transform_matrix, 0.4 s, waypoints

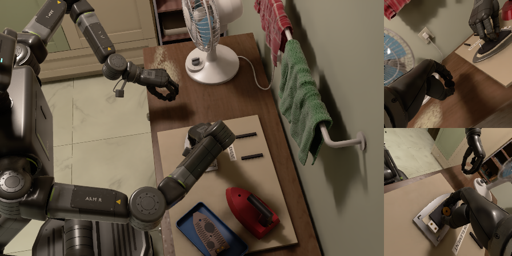R 519 -13 52, 0 0 -100, -35 94 0, 23, tips 16 27 124, 24 65 125, 7 65 125, -10 40 66, -22 39 60. L 455 215 72, 36 -8 -93, -90 21 -37, 20, tips 15 -29 124, 23 -62 126, 6 -65 126, -10 -41 64, -21 -39 58. Camera 422 -836 1343, 6 58 -82, 98 -19 -6
right matrix: -0.937 -0.349 -0.004 0.519 -0.349 0.937 0.003 -0.013 0.002 0.004 -1.000 0.052; gripper: 0.023; thumb: 0.016 0.027 0.124; index: 0.024 0.065 0.125; middle: 0.007 0.065 0.125; ring: -0.010 0.040 0.066; little: -0.022 0.039 0.060
left matrix: -0.226 -0.903 0.365 0.455 -0.974 0.211 -0.082 0.215 -0.003 -0.374 -0.928 0.072; gripper: 0.020; thumb: 0.015 -0.029 0.124; index: 0.023 -0.062 0.126; middle: 0.006 -0.065 0.126; ring: -0.010 -0.041 0.064; little: -0.021 -0.039 0.058

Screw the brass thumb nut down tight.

right matrix: -0.994 -0.106 0.002 0.520 -0.106 0.994 -0.003 -0.013 -0.001 -0.003 -1.000 0.051; gripper: 0.018; thumb: 0.016 0.031 0.123; index: 0.024 0.064 0.124; middle: 0.007 0.063 0.124; ring: -0.010 0.040 0.063; little: -0.020 0.039 0.056
left gripper: 0.017; thumb: 0.015 -0.031 0.124; index: 0.023 -0.061 0.125; middle: 0.006 -0.063 0.125
